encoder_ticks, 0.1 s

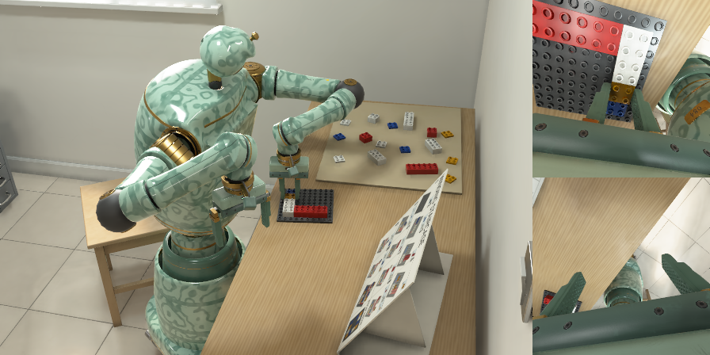R joints 152 79 -108 112 -130 148 -170, 404 -411 234, 1 0 -100, -55 -83 -1, 110. L joints 100 15 -92 128 -130 109 6, 332 19 30, 0 0 -100, -95 -31 0, 31. Torso joints 206. Base. Camera 971 -1417 1144, -37 74 -56, 91 42 -5
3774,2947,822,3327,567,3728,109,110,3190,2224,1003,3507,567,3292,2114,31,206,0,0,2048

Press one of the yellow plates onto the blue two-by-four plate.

3773,2947,822,3326,568,3728,109,110,3181,2223,992,3505,555,3284,2118,20,206,0,0,2048
